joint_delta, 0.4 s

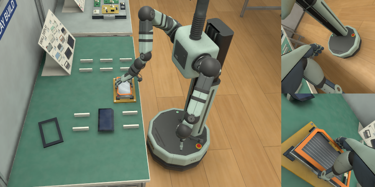R joints 133 -10 38 118 43 5 47, 441 -58 841, -11 6 -99, 92 -36 -13, 81, tips 2 8 105, 18 107 92, 3 107 95, -11 108 90. L joints 148 31 -36 105 -9 -59 -160, 315 438 876, 8 12 -99, 51 85 14, 81, tips 12 27 93, 18 -106 93, 3 -107 95, -10 -107 91. Torso joints 673. Base. Camera 828 1051 2004, -28 -64 -72, -93 36 4

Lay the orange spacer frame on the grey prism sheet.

R495494498499503507505490t500505500i500498501m500500500r500498501 Lt500500500i500500500m500500500r500501499 B500500500
